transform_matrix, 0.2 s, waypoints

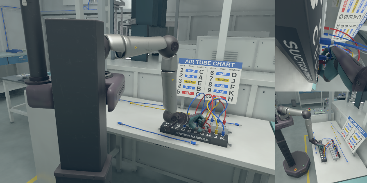R 333 -523 47, -21 -82 -52, 93 -34 16, 1, tips 15 35 106, 22 59 108, 6 43 68, -10 41 60, -22 40 55. Base. Camera -658 -224 554, 95 8 -29, 9 -100 2
matrix: 0.310 0.927 -0.211 0.333 0.452 -0.339 -0.825 -0.523 -0.836 0.160 -0.524 0.047; gripper: 0.001; thumb: 0.015 0.035 0.106; index: 0.022 0.059 0.108; middle: 0.006 0.043 0.068; ring: -0.010 0.041 0.060; little: -0.022 0.040 0.055
base: 0.000 0.000 0.000

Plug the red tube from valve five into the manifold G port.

matrix: 0.304 0.928 -0.215 0.334 0.454 -0.340 -0.824 -0.521 -0.838 0.153 -0.524 0.044; gripper: 0.012; thumb: 0.018 0.027 0.108; index: 0.016 0.067 0.107; middle: 0.006 0.043 0.074; ring: -0.010 0.041 0.065; little: -0.021 0.039 0.059
